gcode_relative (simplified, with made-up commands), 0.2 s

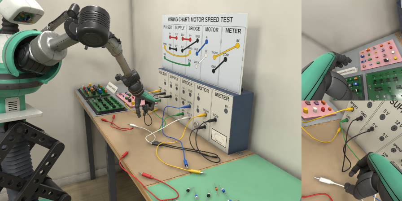R 449 -335 75, -5 12 -99, 100 1 -5, 8, tips 15 31 124, 15 63 125, 7 44 74, -10 40 66, -21 39 59. L 512 113 353, 0 0 -100, -100 0 0, 96, tips 15 12 123, 21 -106 124, 4 -106 125, -13 -107 122, -28 -104 102. Base. Camera -320 -1164 510, 67 67 -31, 70 -71 -1

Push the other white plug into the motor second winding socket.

T1 G91 G1 X-6.1 Y10.7 Z-8.2 A-0.7 B-1.4 C7.1 S7.5
